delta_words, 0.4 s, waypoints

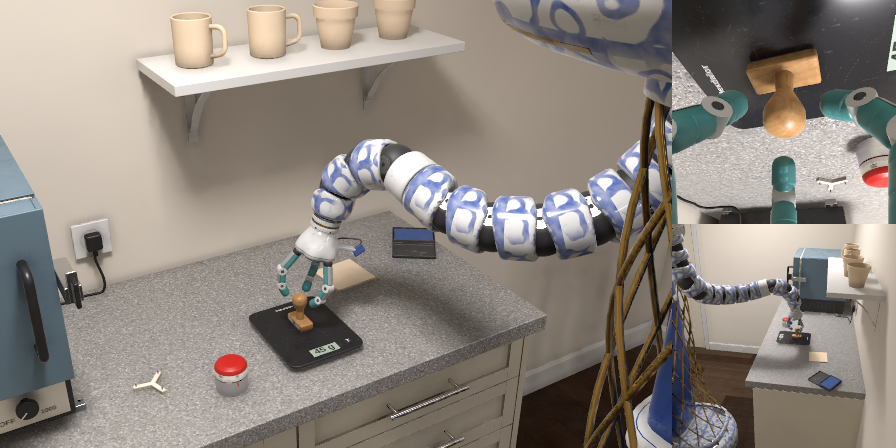R -71 835 1360, -31 95 -8, -22 -15 -96, 54, tips 0 -35 147, 30 17 147, -31 17 147. Camera 933, 0 45 90, 100 0 0

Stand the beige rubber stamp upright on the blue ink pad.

R left 6 down 15 near 2 tipaway 0 open 1t500500500i500500500m500500500
